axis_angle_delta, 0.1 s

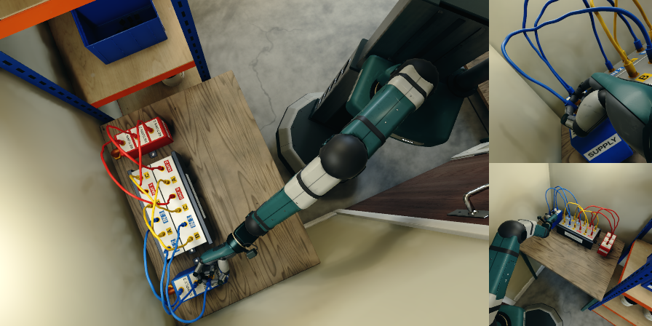R 805 -267 125, 95 25 -19, 27 -96 4, 0, tips 18 37 105, 19 58 107, 7 45 63. Base. Camera 522 -269 1032, -11 -6 -99, -42 91 -1

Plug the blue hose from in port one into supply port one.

position: 0.2 -0.1 -0.2; thumb: 0.4 2.2 -1.5; index: 0.5 -2.3 -1.7; middle: 0.0 0.0 0.1
base: 0.0 0.0 0.0
